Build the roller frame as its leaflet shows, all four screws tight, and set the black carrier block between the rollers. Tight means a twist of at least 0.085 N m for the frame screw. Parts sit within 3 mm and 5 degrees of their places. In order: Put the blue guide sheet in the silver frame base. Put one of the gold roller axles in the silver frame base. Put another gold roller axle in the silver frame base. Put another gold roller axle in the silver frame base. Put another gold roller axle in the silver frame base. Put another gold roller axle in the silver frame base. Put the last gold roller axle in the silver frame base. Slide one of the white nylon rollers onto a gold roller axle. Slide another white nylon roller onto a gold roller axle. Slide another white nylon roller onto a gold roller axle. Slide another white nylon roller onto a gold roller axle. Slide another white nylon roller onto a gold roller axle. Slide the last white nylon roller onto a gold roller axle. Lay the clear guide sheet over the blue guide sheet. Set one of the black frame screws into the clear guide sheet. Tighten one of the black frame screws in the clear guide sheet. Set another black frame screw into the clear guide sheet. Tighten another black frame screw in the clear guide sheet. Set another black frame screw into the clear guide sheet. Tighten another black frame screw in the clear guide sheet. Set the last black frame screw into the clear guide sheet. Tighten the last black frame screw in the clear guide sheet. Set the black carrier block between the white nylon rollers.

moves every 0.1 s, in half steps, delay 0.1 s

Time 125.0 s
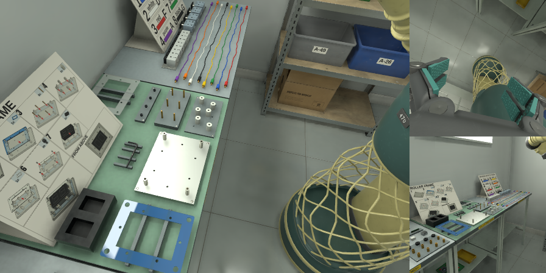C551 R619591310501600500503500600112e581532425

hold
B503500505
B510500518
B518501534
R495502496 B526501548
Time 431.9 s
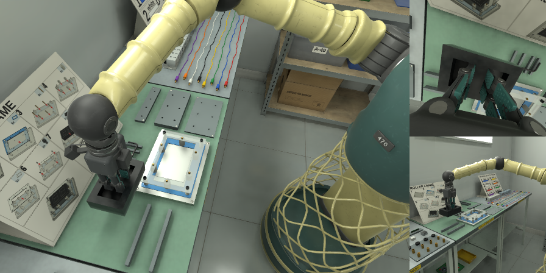C551 R457650335500600500523500597022e517569440

R578498567
R576498566
R575498563
R574500560
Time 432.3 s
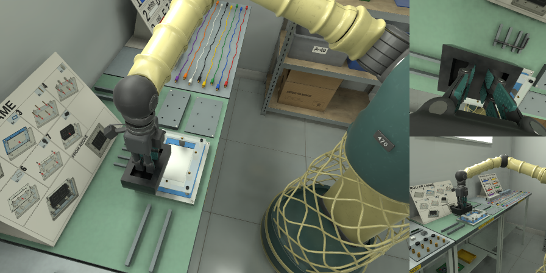C551 R473650349500600499523500597022e522566459

R562502553
R550508541
R527514523
R509518508
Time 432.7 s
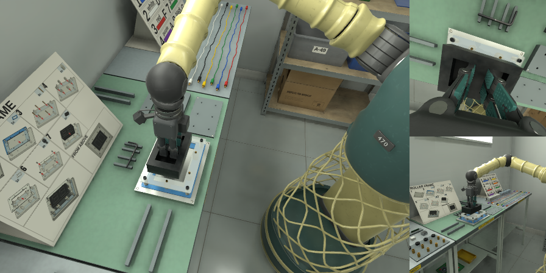C551 R486651360501600500523500597022e526566470

R504512502
R503502499
hold
hold
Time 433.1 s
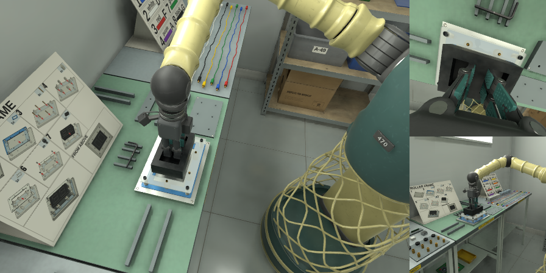C551 R486654360501600500523500597022e526567470

hold
R503502499
R505506498
R503506497
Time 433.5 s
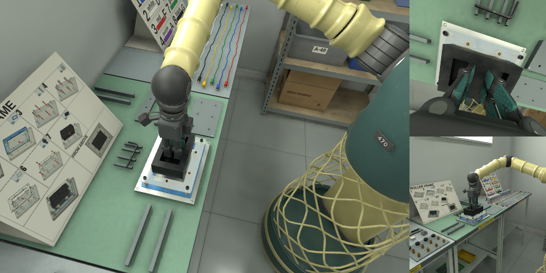C551 R487655360501600500523500597022e526567470

R501506498
R500508500
R500508500
R501508498
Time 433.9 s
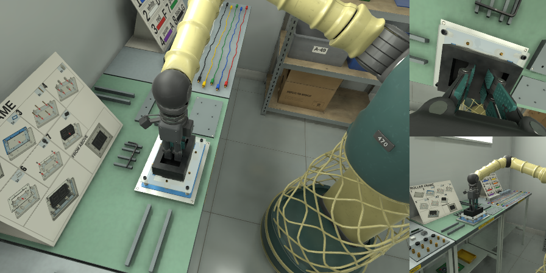C551 R487657360501600500523500597022e526568470

R503508499
R502508501
R500508500
R501508498
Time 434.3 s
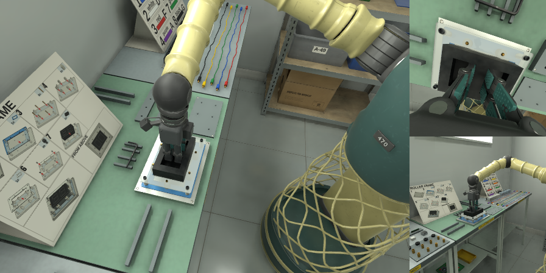C551 R487659360501600500523500597022e525569470

R501508498
R500506500
R502506501
R503508499
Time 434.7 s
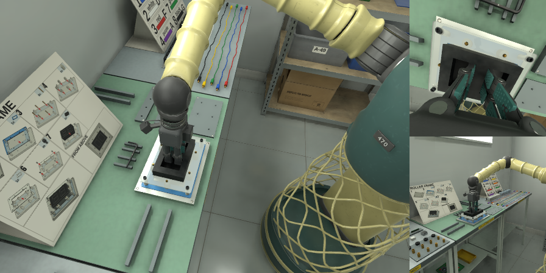C551 R487661360501600500523500597022e525570469

R501508498
R501506498
R500506500
hold
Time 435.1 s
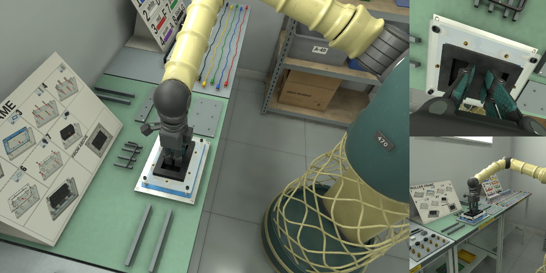C551 R487663360501600500523500597022e525571469

hold
hold
R501502498499500502515
R501502498499500502514
hold
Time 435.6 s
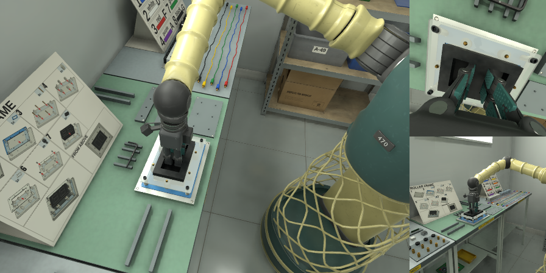C551 R487664360501600500523500597034e524571469

hold
hold
hold
R502486501
R502472501
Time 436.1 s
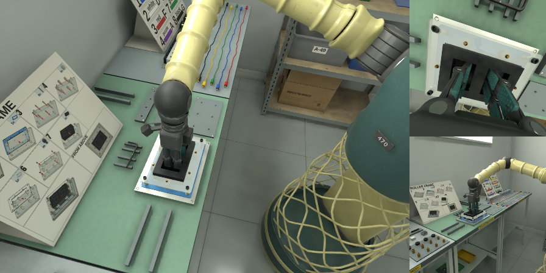C551 R487664360501600500523500597036e525571469

R501454498
R503440497500500500540
R512428497501500498540
R524420495501500498540e514472508
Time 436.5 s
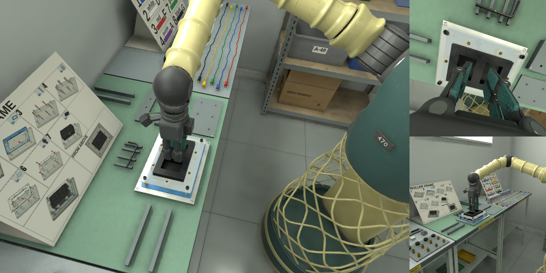C551 R488650360501600499523501597048e527565471

R543426490502500501540
R561436485502500501518
R559450484
R547460488
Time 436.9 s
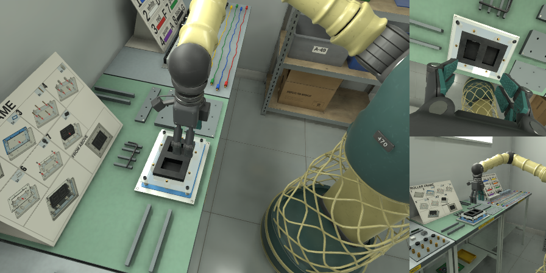C551 R499636357500600500523500597090e530558472

R532472492
R519484495
R511492496
hold
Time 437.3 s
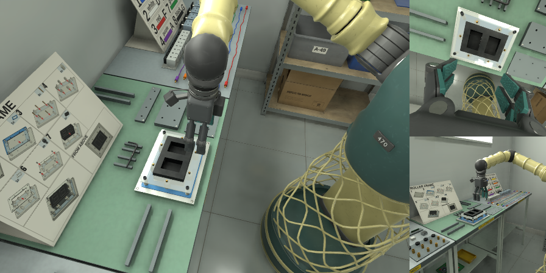C551 R504631356500600500523500597090e531556472

hold
hold
R502500501
hold
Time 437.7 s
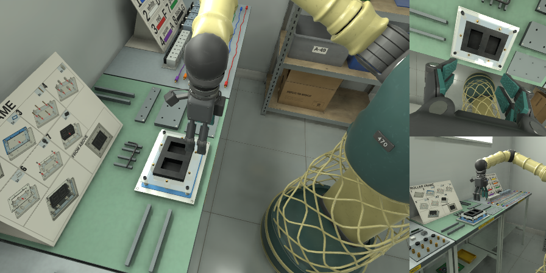C551 R504631356501600500523500597090e531556472

hold
hold
hold
hold
